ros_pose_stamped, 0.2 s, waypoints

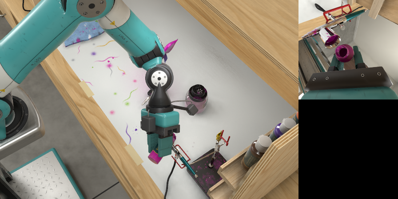R 527 -382 221, -40 -60 -69, 20 -80 57, 28. Camera 285 -664 1009, 33 45 -83, 82 -57 1
pose: {position: {x: 0.5274, y: -0.3821, z: 0.2207}, orientation: {x: 0.920, y: 0.033, z: -0.227, w: 0.318}}
gripper: {position: 0.0285}

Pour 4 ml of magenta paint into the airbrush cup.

pose: {position: {x: 0.5278, y: -0.3820, z: 0.2225}, orientation: {x: 0.911, y: 0.039, z: -0.250, w: 0.325}}
gripper: {position: 0.0264}
